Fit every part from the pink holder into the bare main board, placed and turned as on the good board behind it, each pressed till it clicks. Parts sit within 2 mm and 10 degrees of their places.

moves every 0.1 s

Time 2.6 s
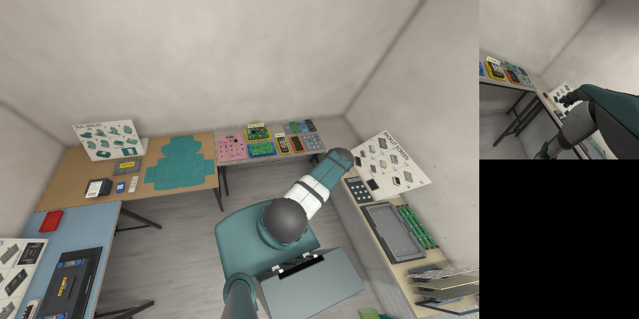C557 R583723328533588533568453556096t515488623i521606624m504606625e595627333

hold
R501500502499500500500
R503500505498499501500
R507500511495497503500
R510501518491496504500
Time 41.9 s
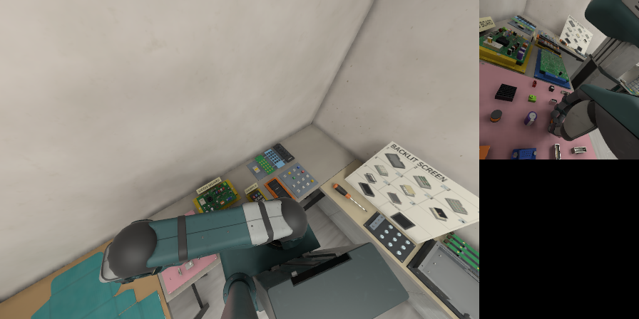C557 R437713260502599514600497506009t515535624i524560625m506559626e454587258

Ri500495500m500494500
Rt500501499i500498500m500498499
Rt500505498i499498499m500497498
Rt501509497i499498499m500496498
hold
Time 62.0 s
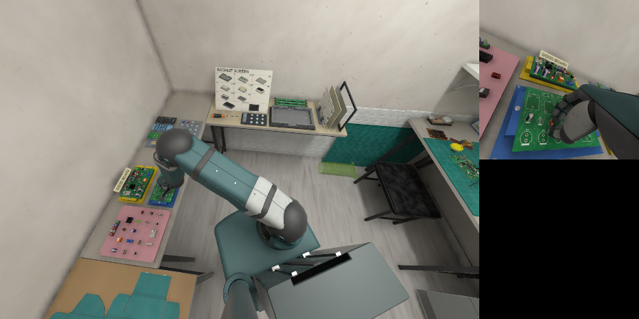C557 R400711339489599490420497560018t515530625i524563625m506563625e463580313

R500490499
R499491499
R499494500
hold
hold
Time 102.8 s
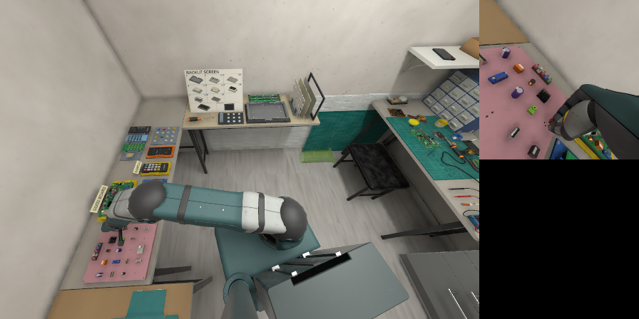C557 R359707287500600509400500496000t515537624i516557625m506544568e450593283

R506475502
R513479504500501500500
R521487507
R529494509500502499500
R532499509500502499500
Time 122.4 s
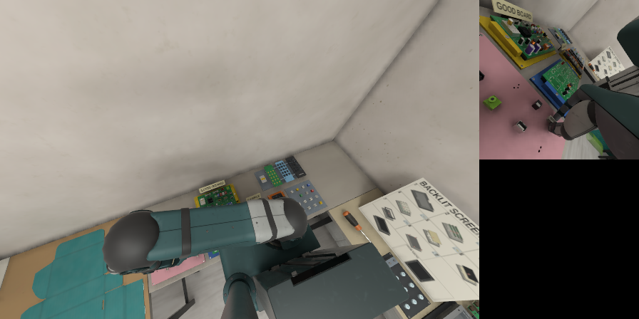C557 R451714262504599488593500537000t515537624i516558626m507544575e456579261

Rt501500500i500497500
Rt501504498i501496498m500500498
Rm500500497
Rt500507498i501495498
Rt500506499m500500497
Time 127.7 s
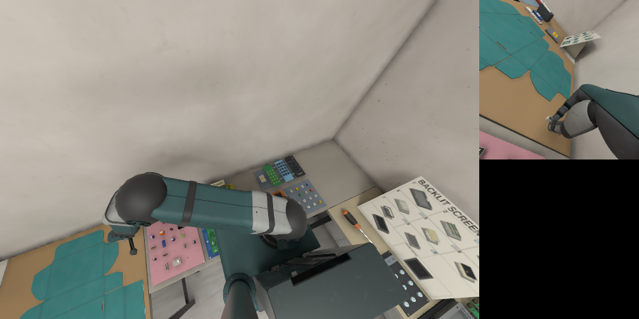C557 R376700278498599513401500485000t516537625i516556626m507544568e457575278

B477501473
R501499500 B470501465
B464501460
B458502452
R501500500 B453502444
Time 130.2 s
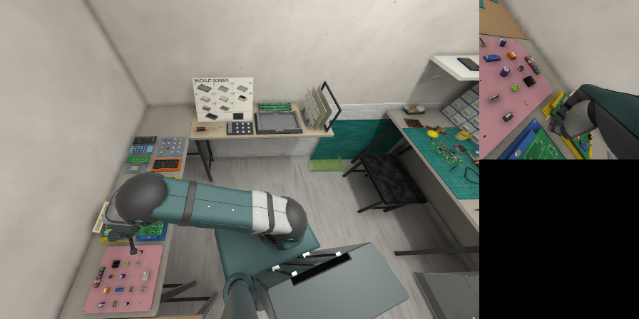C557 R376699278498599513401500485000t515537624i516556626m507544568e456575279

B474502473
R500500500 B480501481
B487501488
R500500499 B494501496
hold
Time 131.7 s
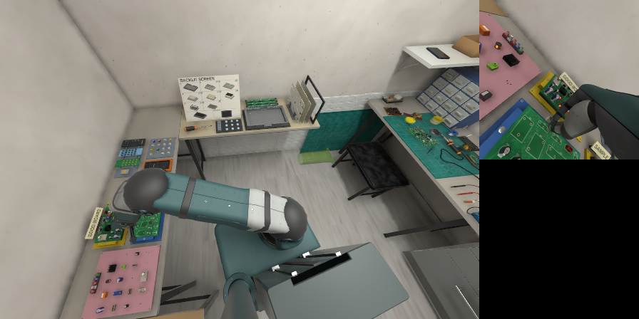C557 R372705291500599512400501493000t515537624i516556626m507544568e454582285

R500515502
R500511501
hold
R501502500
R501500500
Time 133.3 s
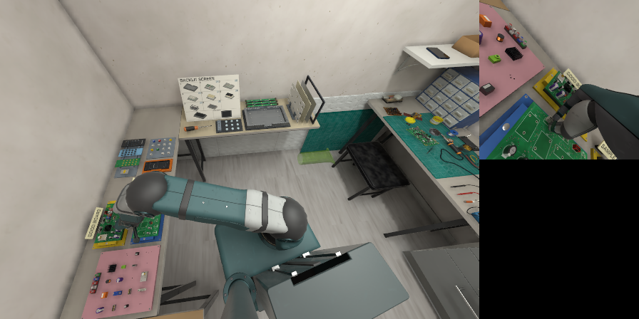C557 R372709291500599513400500493000t515537624i516556626m507544568e452586285

R500503501
R500503501
hold
R500502500
hold
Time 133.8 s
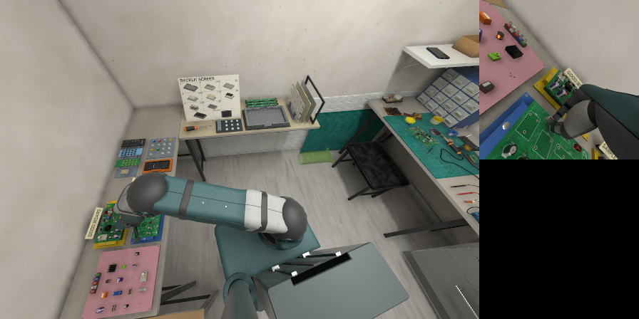C557 R371711291499599513400500493000t515537624i516556626m507544568e452587285

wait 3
R500501500
hold
R500501499
hold
R501501499
R502501500
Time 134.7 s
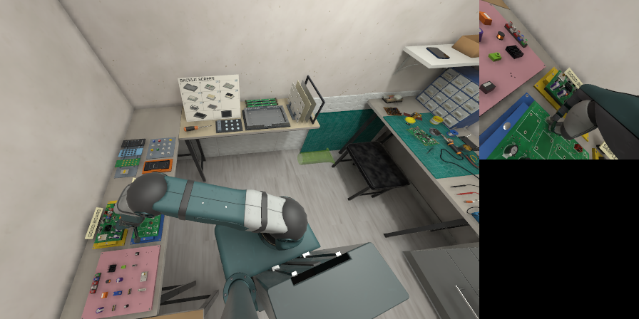C557 R371711291499599513400500493000t515537624i516555626m507544568e452587285

R502501501
R501501502
R500501503
R498501502
R497501500
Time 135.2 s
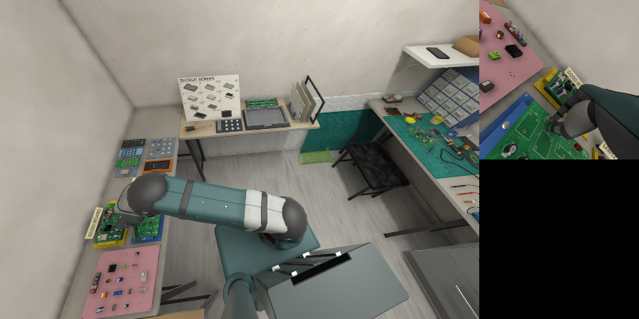C557 R371711292500599513400500493000t516537625i517555626m507544568e452587286

R498501499
R499501498
R500501497
R502501498
R503501500
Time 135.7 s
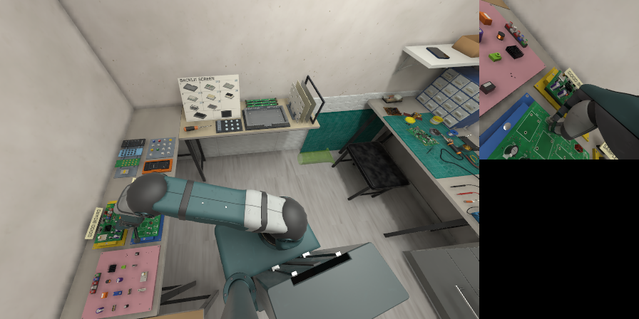C557 R372711291499599513400500493000t515537624i516555626m507544568e452587285

R503501501
R501501501
R499501501
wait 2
R500502500
hold
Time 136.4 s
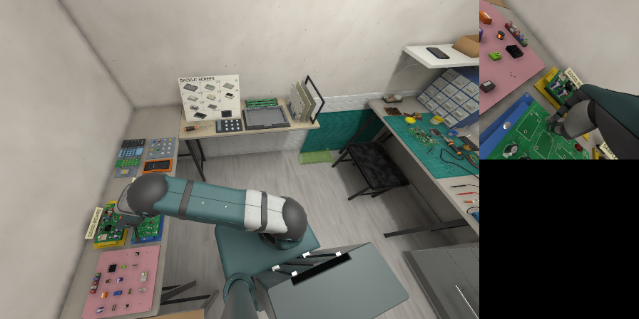C557 R371711291499599513400500493000t515537624i516556626m507544568e452587285

hold
R500500500
hold
hold
hold
R500500500
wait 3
Rt502505499
Rt501502499i500498499
Rt499500500i500501500
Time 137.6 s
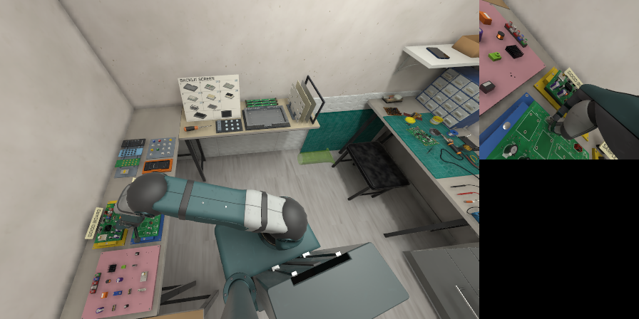C557 R371711291499599513400500493000t515537624i516556626m507544568e452587285

Rt500498500i500503500
Rt500496500i500504500
Rt500496500i499504500
Ri499504500m500500501
Rt500499500i499502500m500499503
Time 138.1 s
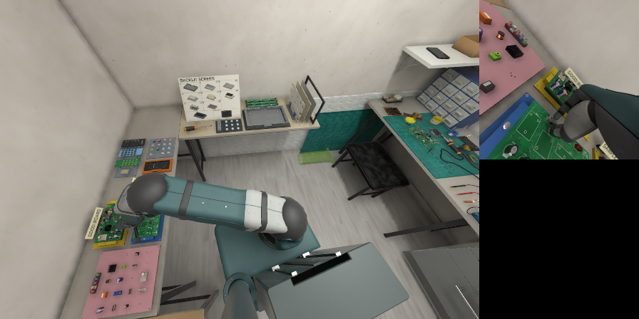C557 R372711291500599513400500493005t515533625i516560626m507544568e452587285

Rm500499504
R500498500m500499504
R500496500
R500494500m500500502
R500492500m499501502
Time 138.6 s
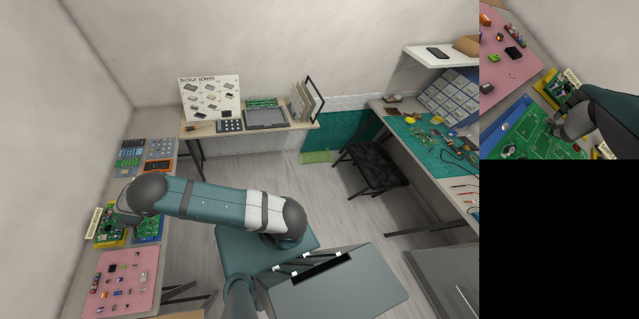C557 R371709291500599513400500493004t515532624i515561626m507543573e452586285

R499493500
hold
hold
Rt500502500i500498500
Rt500505500i501494500
Rt500505500i501494500
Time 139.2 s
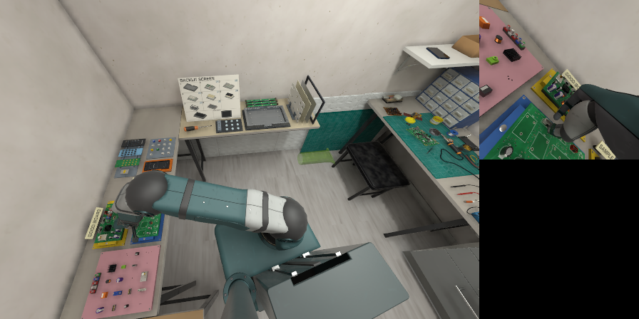C557 R371708291500599513400500493003t515534625i516559626m506544574e453585285

Rt500505500i501493500
Rt500505500i501494499
R501503500t500505500
R501506500
R500507500t500507497i501492497m500500499
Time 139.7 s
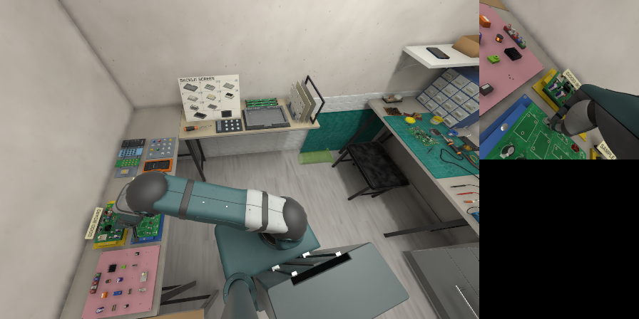C557 R371709291499599513400500493000t515540625i517552626m506544574e452586285

R500507500t502516493i503482493m501500497
R500508500t503525488i505474488
R501508500i505474487m500500497
R501509500m500500497
Rm500500497
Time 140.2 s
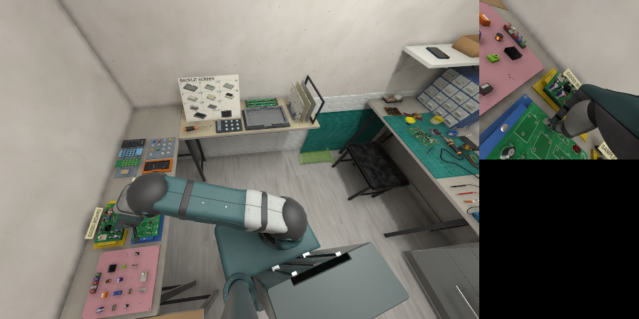C557 R370710291499599513400500493000t514540624i517549625m506544570e451587285

R501509501m500500497
Rm500500497
Rm500500497
R501510500m500500497
Rm500500497
hold
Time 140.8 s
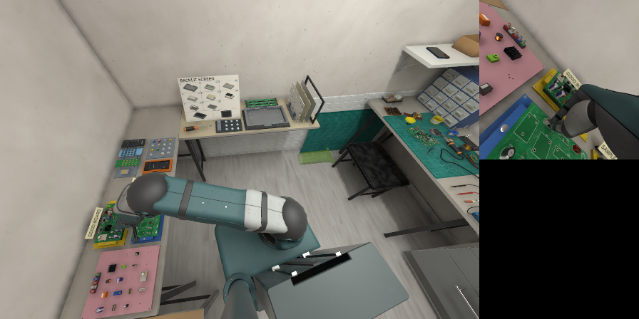C557 R370710291499599513400500493000t514541624i517549625m506544564e451587285

Rm500501498
hold
R499501500500500500500
R500502500t504521491i504480490m500500501
R501504500t503509496i501493496m500499505
R503504500t502496500i499508500m500500506
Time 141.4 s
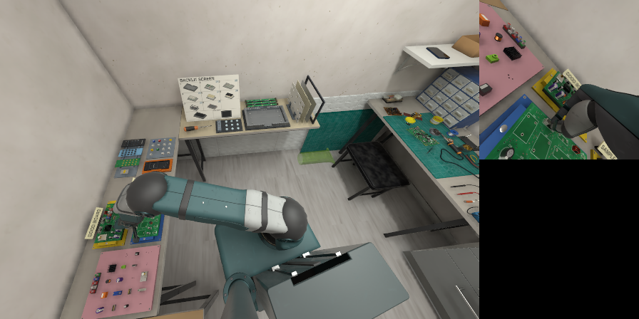C557 R370710291498599513400499493000t513541623i517550625m506544566e452586285

R502504501500500499500t502492501i499511501m500498508
R502502500m500499507
R502499500t502490502
R502495500t502489502
R500489500t501495501m500501501
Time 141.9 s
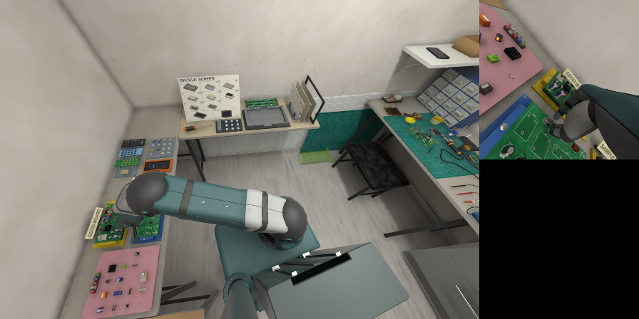C557 R371708291499599513400500493005t516531625i516560626m506543574e452585285

R500485498t500499500
R499483496t499502500
R498486489499500500500
R497493479497500500500
R495497468496500500500
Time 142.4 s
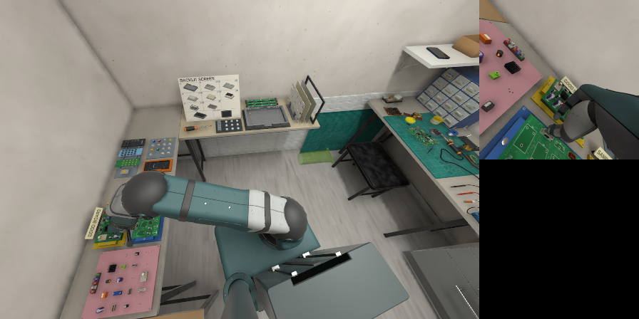C557 R370702285499600510400500493005t515532625i516560626m506544574e454581283

R494499457495499500500
R496500448494499501500
R497500442493499501500
R499499439493499500500
R501500438493499499500
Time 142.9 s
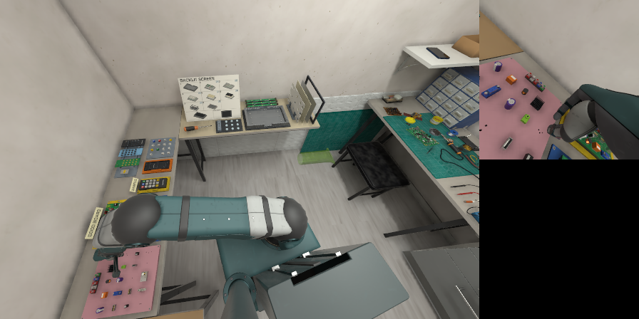C557 R368702256499600498400499491004t515533625i516560626m506544574e454582270

R504500438493499499500
R507500438493499499500
R509500440493499499500
R510500443493499499500
R510500451494499499500
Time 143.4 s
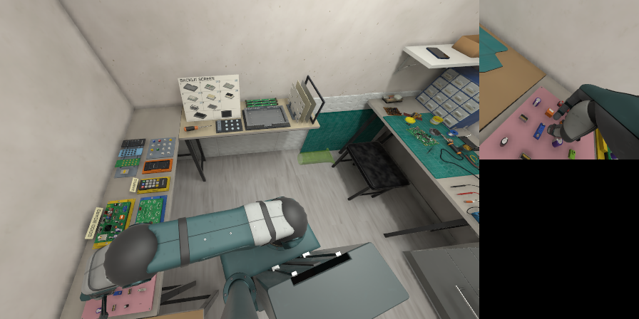C557 R372702225501599486401500490004t515533625i516560626m506544574e455584256

R509501461496499499500
R507504473497500499500
R505509484498500500500
R503514492499500500500
R501516497
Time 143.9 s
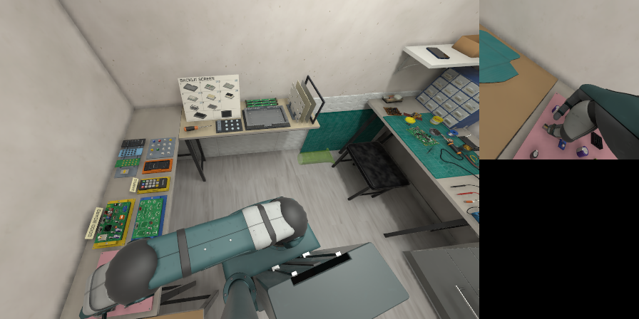C557 R375707215503598483401501489004t515533625i516560626m506544574e456588250

R501515499
R500512500
R500508500
hold
hold
hold
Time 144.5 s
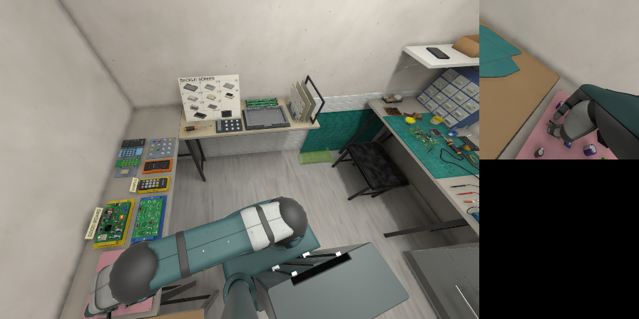C557 R375711214502598482401501489004t515533625i516560626m506544574e455592249

R500502500t500499500i499502500
R500505500500500501500
R500506500
R500504500
R500502500
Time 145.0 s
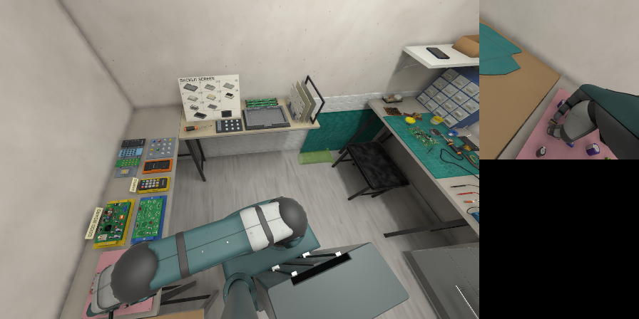C557 R374713214502598482401500489006t515532625i515562626m506544574e454594249

R500501500
R500501500
hold
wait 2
R501499500
hold
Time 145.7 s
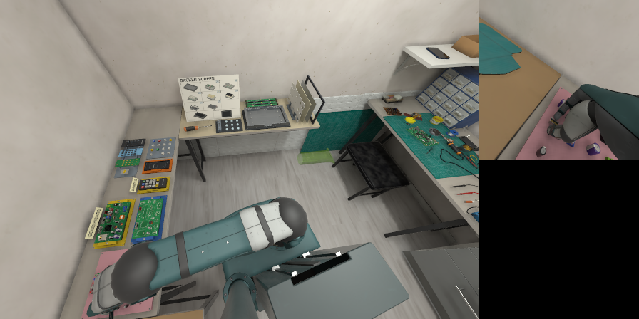C557 R375713214502598482401500489006t515532625i515562626m506544574e454594249

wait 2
Rt500506500i501493500
hold
Rt500506500i501493500
Rt500506499i501493499
R500500500t501504498i501494498
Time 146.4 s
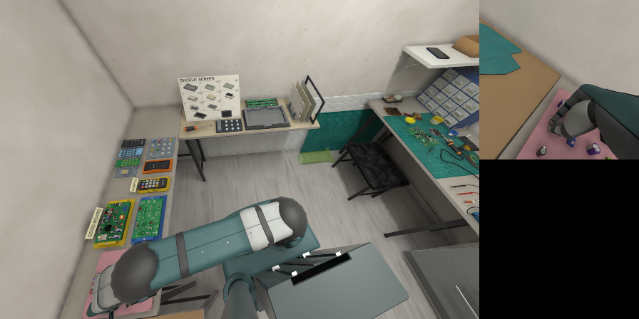C557 R375713214502598482401500489000t515536625i516557627m506544574e454594249

Rt501505498i501493497m500500497
R500500500
R500498500i501495498m500500497
R500497500m500500497
R500496500
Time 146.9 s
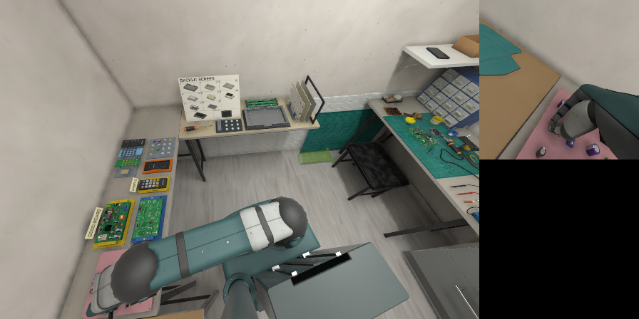C557 R374713214502598482401500489000t515536624i516555626m506544571e454594249

R500492500m500500497
R501487500
R501482501
R500476502
R496475506500501500500
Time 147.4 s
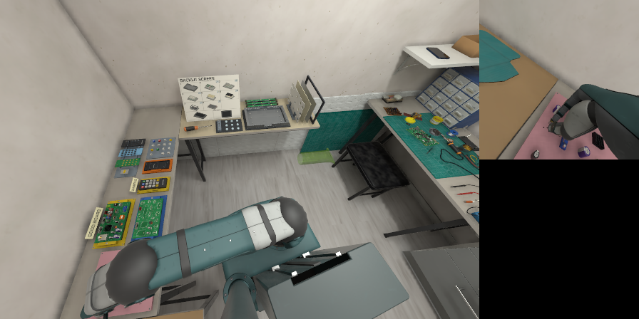C557 R374705215501598482401499489000t515536624i516555626m506544568e456587250

R493480514500503499500
R488488524500505499500
R484495534500506500500
R481498545500508500500
R480500553500509500500
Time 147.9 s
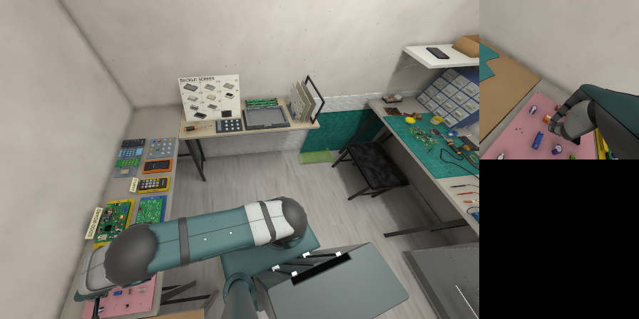C557 R369699226501598482400500497000t515536624i516555626m506544568e455584258

R481500557500510500500
R483500558500510500500
R486500553500509500500
R489500545500507500500
R492499534501505501500
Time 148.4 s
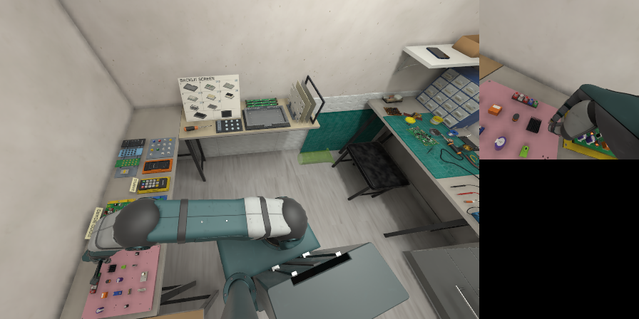C557 R359699256498598482401500515000t515536624i516555626m506544568e452586270

R496500523501503501500
R498500513500502500500
hold
hold
hold
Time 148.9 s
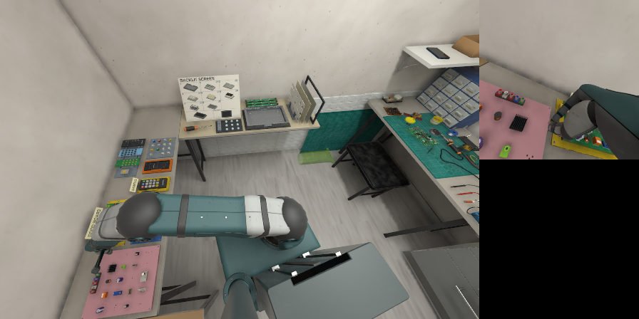C557 R358699262497598482402500518000t515536624i516555626m506544568e452587273

B503500502
B512500509
B524500519
B537501528
R500500501 B547502537
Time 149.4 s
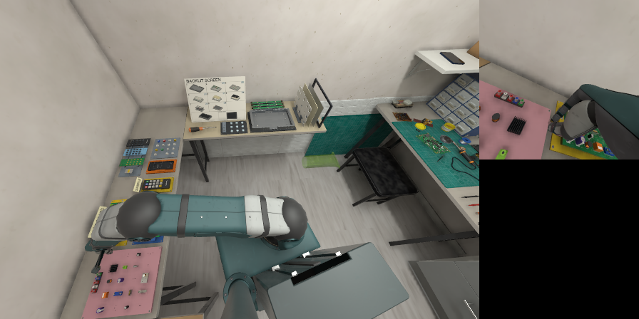C557 R358699263497598482402500518000t515536624i516555626m506544568e451587274

R500500499 B556502543
B561502546
B565503549
B565503550
R500500499 B562503547
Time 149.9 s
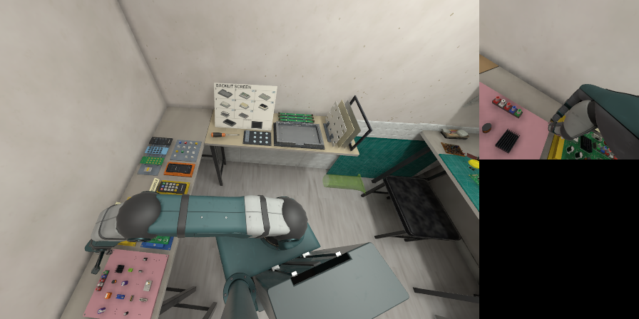C557 R358699262497598482402500518000t515536624i516555626m506544568e452587273

B556502543
B549502537
B539501529
B527501520
R501499500 B514501510
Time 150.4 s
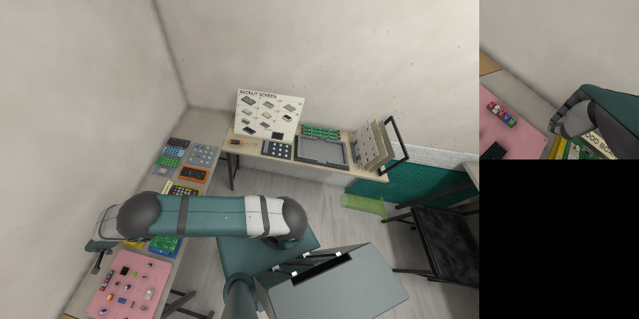C557 R358699262497598482402500518000t515536624i516555626m506544568e452587272

R501499500
hold
hold
hold
R502500501502498499500
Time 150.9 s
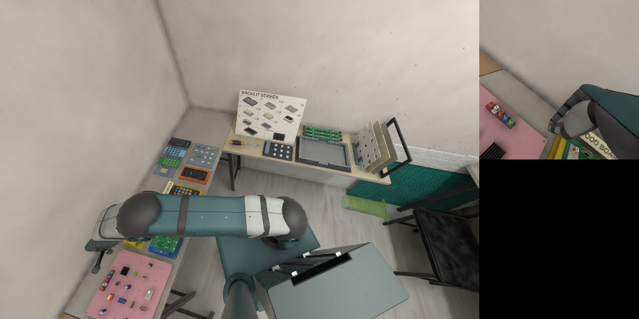C557 R358699262497598482402500518000t515536624i516555626m506544568e452587273

R504499502504495498500
R507499505507491495500
R510499508511486493500
R513500511514480490500
R516500513515476488500
